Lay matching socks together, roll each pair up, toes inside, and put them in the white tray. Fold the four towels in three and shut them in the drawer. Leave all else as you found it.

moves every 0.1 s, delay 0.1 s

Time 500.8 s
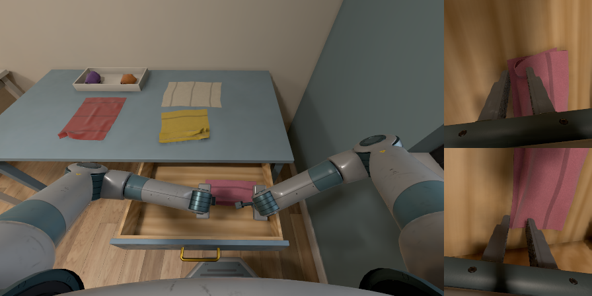C552 R540704328502593537503463593027e609598319 L486704330501593538503462593028e404616308 E500552

R499497494 L500497494
R499497495 L500497494500500500500
hold
R500498498
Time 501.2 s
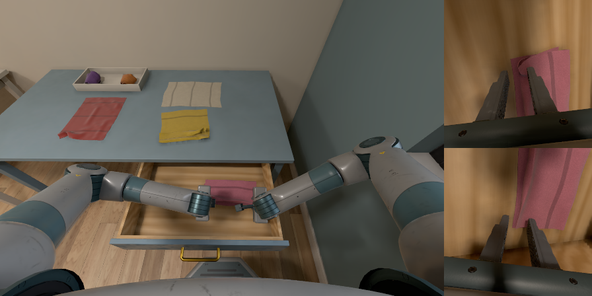C552 R540703326502593538503462593031e610598318 L485703328501592538503462592032e404617307 E500552

hold
hold
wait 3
R500495497498500500500e500492504 L500494497498500500500
R500488494495500501500 L500488495495500500500
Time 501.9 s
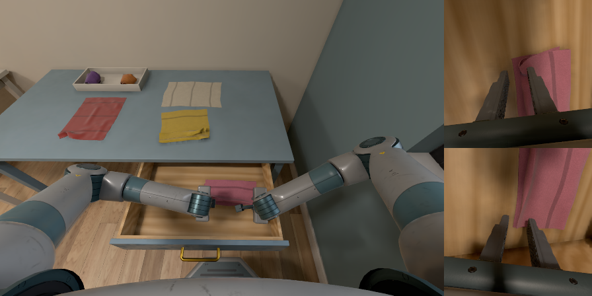C552 R540703326502593537503462593031e610598318 L485703327501593538503462593032e404617307 E500552

R499478494492499501500 L499478495492500500500
R499471495490499501504 L498471495490500500504e495479515
R497465498490499501500 L497465497490499500500e494475518
R496463500489499500506 L496463498489499500500
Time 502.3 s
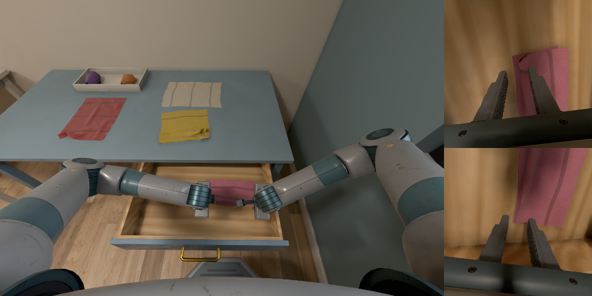C552 R540696324501596529503471596036e611593320 L485696326501596529503471596036e402613310 E500552

R496463502490499500500 L496462500490499500500
R496462503490499500500e501462513 L496462501490499501503
R496463503491499500500e501462512 L496462502491499501500
R496463504492499500500 L496463502492499501500
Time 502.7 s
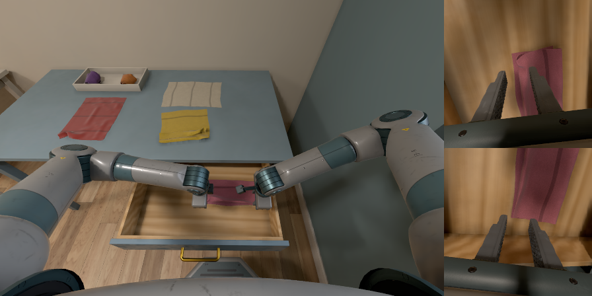C552 R538684325500598518501482598037e613581324 L484684326501598518502482598039e400604315 E500552

R496468504494499500500 L496468502494499500500
R497475503495499500503 L497475501495499500500
R498485501 L498485500
R499492500
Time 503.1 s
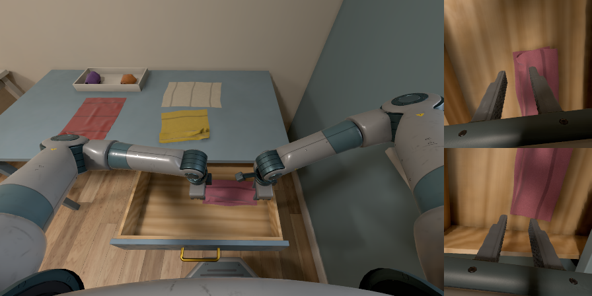C552 R537674326500599511500489599037e613571327 L483674327501599511501489599039e398597318 E500552

hold
hold
hold
hold
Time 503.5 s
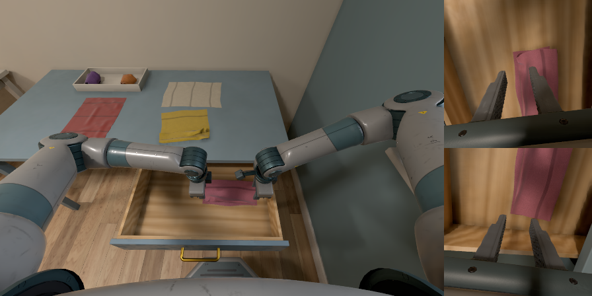C552 R537673327500599510500490599040e613569327 L483673327500599510500490599039e398596319 E500552

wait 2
R500490501499500500500 L500490500499500500503
R501480504497500500500 L500479503498499500500
R502467513496499500500 L501466510496499500500
R503460521495499500503e504462503 L502459517495498500500
R504456531494498500500 L503457524494498500500
